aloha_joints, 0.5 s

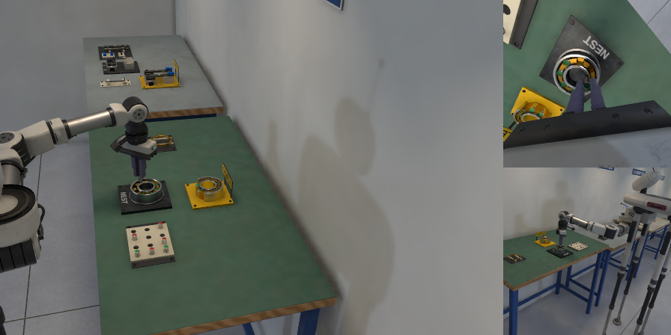R joints -100 93 84 87 87 96 143, 551 473 91, 0 -1 -100, -77 64 0, 12. Torso joints 655. Base. Camera 445 -876 955, 29 80 -53, 95 -30 6
[-1.750, 1.615, 1.465, 1.521, 1.527, 1.680, 2.492, 0.11, 0.655, 0.000, 0.000, 0.000]

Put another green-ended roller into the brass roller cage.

[-1.729, 1.607, 1.480, 1.460, 1.547, 1.662, 2.533, 0.08, 0.655, 0.000, 0.000, 0.000]
